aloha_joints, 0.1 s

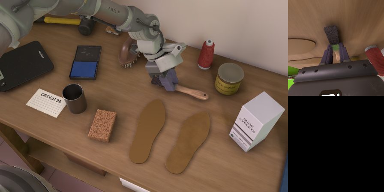R joints -30 84 -37 69 23 35 78, 632 8 759, 11 -40 -91, 96 28 0, 24. Torso joints 188. Camera 148 -292 1500, 43 37 -82, 63 -77 -2
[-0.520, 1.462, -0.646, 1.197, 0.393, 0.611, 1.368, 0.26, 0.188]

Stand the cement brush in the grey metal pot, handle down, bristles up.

[-0.459, 1.306, -0.565, 1.286, 0.396, 0.644, 1.234, 0.00, 0.188]
